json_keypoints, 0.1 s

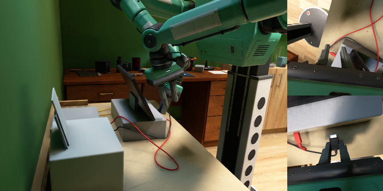R 410 -23 40, 29 -8 -95, -29 -96 -1, 20. L 505 130 142, -30 4 -95, 95 -11 -30, 28. Camera 988 693 372, -53 -80 -28, -84 55 4
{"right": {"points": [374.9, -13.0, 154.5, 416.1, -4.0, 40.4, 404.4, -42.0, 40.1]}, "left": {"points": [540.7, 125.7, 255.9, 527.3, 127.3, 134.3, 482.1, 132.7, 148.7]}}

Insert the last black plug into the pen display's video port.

{"right": {"points": [376.4, -14.8, 154.1, 414.8, -15.5, 40.0, 409.0, -34.7, 39.9]}, "left": {"points": [534.7, 123.2, 258.6, 527.5, 125.1, 136.5, 481.9, 132.7, 148.6]}}
